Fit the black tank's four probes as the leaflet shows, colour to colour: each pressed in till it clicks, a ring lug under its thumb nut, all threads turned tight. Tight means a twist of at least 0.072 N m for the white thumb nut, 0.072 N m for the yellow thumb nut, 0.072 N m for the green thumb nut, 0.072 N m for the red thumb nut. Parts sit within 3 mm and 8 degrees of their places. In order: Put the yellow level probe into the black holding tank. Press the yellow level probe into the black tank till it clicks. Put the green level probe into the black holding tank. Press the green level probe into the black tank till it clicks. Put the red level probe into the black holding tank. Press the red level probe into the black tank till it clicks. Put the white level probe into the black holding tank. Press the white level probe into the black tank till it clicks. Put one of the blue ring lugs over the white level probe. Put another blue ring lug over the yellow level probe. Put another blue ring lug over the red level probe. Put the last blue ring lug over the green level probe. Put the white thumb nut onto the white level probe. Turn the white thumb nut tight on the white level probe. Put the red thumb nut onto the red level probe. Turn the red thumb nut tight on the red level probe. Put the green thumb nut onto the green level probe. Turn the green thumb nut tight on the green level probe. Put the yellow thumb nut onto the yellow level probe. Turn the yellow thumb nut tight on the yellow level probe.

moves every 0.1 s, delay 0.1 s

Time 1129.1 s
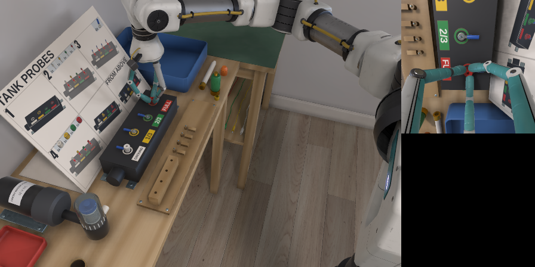C548 R469668436500600500433500574010t500489699i512500699m493508699e559609452

Rt500499500i501502500
Rt500499500i501503500m497501500
Rt500498500i501503500m497501500
Rt500498499i501503500
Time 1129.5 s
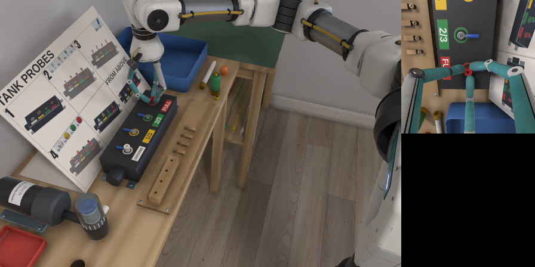C548 R469667436500600500433499574015t500486700i515502699m491510699e559609452

Rt500498499
Rm499500500
Ri500502500m498499500
R501499498500490500500i499503500m497499500
R501498497500471500500t500500501e501497501
R501498497500453500500i500502501
